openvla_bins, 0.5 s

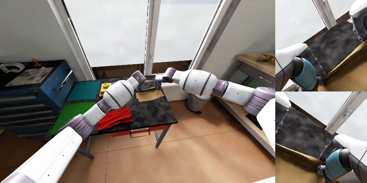R 192 -35 882, 0 71 71, -15 -70 70, 0, tips 22 53 150, 30 72 153, 6 66 152. L 10 -13 862, 0 71 70, 14 70 -70, 0, tips 16 -48 151, 26 -63 155, 7 -68 151. Base. Head -10 45. Camera 1426, 0 -71 -71

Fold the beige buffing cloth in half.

129 126 122 128 128 128 0 128 128 128 128 128 128 128 128 128 129 126 120 128 128 128 0 128 128 128 128 128 128 128 128 128 128 128 128 128 128
